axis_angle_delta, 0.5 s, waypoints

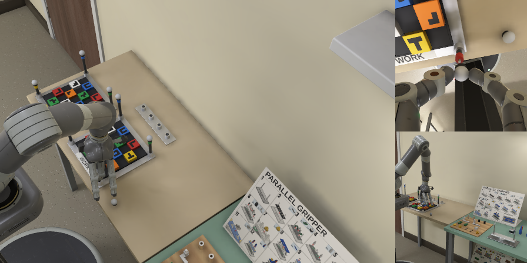R 375 -42 106, -18 1 -98, -33 -94 5, 19, tips 0 -22 176, 30 115 164, 0 21 178, -30 120 161. Base. Camera 18 -880 1476, 43 43 -79, 75 -66 5

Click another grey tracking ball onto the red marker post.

position: 0.3 0.0 -0.9; rotation: 0.44 0.90 0.00 1.1; gripper: 0.1; thumb: 0.0 2.1 -1.0; index: 0.0 -0.5 0.4; middle: 0.0 -3.1 -1.4; ring: 0.0 -0.6 0.4
base: 0.0 0.0 0.0
